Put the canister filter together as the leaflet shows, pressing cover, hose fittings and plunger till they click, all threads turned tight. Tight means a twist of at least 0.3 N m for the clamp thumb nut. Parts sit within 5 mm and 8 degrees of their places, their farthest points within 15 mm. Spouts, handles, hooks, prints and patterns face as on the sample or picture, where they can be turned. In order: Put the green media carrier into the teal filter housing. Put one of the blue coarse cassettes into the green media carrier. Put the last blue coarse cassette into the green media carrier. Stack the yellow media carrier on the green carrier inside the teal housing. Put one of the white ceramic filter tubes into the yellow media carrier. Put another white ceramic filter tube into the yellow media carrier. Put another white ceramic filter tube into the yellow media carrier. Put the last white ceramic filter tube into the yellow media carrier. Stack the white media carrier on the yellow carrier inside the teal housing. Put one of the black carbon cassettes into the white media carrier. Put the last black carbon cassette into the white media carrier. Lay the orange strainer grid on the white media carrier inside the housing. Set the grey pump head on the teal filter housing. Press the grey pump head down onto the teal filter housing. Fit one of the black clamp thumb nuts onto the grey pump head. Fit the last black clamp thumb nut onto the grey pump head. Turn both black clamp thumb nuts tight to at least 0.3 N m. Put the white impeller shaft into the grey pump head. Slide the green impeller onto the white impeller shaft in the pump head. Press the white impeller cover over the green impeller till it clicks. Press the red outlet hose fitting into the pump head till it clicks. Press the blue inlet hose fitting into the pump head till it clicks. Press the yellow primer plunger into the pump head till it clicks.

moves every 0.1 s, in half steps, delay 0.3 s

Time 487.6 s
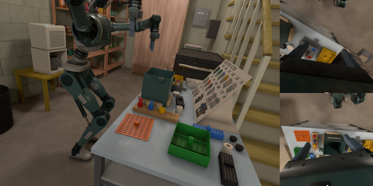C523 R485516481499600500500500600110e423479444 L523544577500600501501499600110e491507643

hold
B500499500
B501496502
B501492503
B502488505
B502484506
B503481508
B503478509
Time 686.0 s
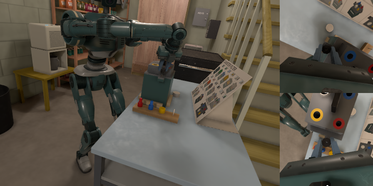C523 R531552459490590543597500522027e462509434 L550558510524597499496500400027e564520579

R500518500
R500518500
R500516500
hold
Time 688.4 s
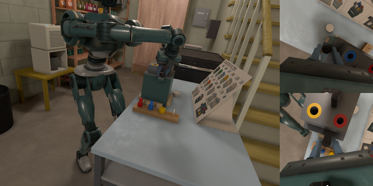C523 R531558459490590543597500522035e462512434 L550558510524597499496500400035e564520579

R501500498468432470500 L497502501488428521500
R501500496465428473500e497466501 L498504499492426523500
R502502494465426479500 L498504499495426521500e497498508
R501502496467430486483 L497502501498430518483
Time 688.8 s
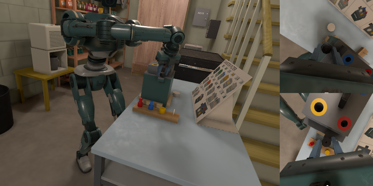C523 R532558458492595531590493544035e461510433 L550558511518598499519496402035e563520581

R501500498479456493500 L498500499498456512500
R500500500492486497500
hold
hold
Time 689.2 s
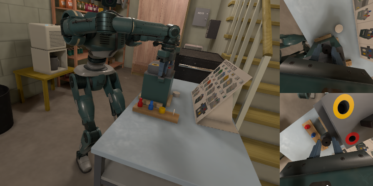C523 R532558458499600503552498585032e461504434 L549558511502600500568499427030e563520582

hold
R500500500500548500500 L499500502500548500500
R500500500500596500500 L500500500500598500500
R500500500500612500500 L500502500502618501500
R500500500500612500500 L500502500501618498500
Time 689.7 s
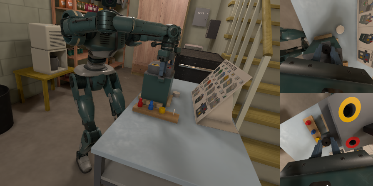C523 R532558458500600500547500588028e461503434 L549558510500600500572500431027e563521583

R500500500500614500500 L500500500501618498500
R502500501500614500500 L500500500500618500500e500496500
R502500501500614500500 L500500500500618500500
R502500501500614500500 L500500500500618500500
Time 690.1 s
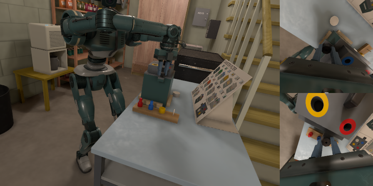C523 R532558457499600500595501530028e461502434 L549558510500600500501500400027e563521582

R502500501500614500500 L498500499500618500500
R502500501500614500500e499480508 L498500499501618498500
R502500501500614500500 L498500499500618500500
R503500499500614500500 L498500499500618500500e500496500
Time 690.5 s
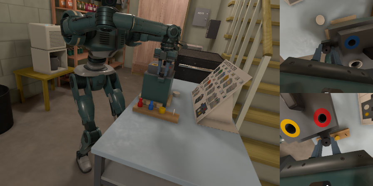C523 R532558457499600500585501447028e460500435 L549558510500600500423500436027e563521582

R503500499500614500500 L498500499500618500500
R503500499500614500500 L498500499500618500500
R503500499500614500500 L498500499500618500500
R503500499500614500500 L497500501500618500500
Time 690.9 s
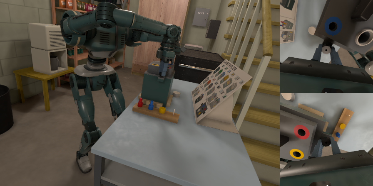C523 R531558458499600500516501401028e460496436 L549558510500600500402500519027e563522582

R503500499500614500500 L499500502500618500500
R503500499500614500500 L499500502500618500500
R501500498500614500500 L499500502500618500500e499494502
R501500498500614500500 L500500500500618500500
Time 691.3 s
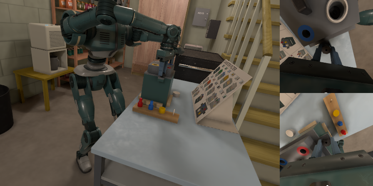C523 R531559458499600500444500417028e460493438 L549558510500600500444500583027e563522582

R501500498500614500500 L499500502500618500500
R501500498500614500500e501476522 L499500502500616500500
R501500498500614500500 L499500502500616500500
R501500498498606499510 L499500502500610500510
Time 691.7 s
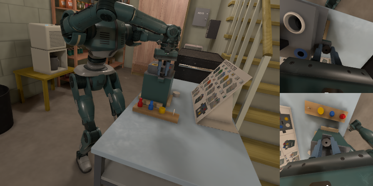C523 R532559458500600501400500499028e460489440 L549558510500600500539500592027e563522582

R501500498498566499508 L500500500500570500508
R500500500500524500500 L500500500
hold
hold
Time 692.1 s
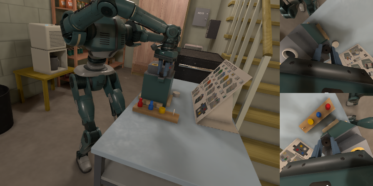C523 R532559458500600500432500573030e460485444 L549558511500600500595500530032e563523582

hold
R500500500500450500500 L500500500500450500500e500494500
R500500500500400500500 L501500498500402500500
R500500500500384500500 L503500499500384500500
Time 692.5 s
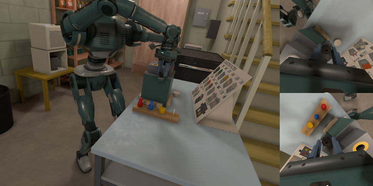C523 R532559458500600500440500580036e460484445 L549558511500600500598500520035e563524582

R500500500500384500500 L502500501500382500500
R500500500500382500500 L500500500500382500500
R500500500498382499500 L500500500500382500500e499490502
R501500498498382499500 L500500500500382500500
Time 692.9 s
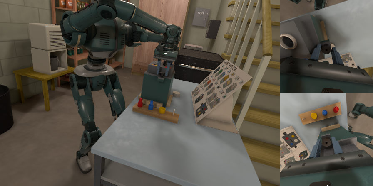C523 R532559458500600500403500523036e460487442 L549559510500600500563500578035e563523582

R500500500500382500500 L500500500498382499500
R500502500500382500500 L500502500500382500500
R500500500500382500500 L500500500500382500500
R500500500500382500500 L498500499500384500500
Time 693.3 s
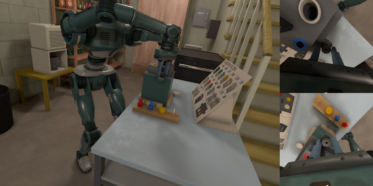C523 R532558458500600500421500439036e460491439 L549558510500600500479500598035e563522582

R500500500500382500500 L500500500500382500500
R500500500500382500500 L500500500500382500500
R500500500500382500500 L500500500500382500500
R500500500500382500500 L500500500500382500500e500492500
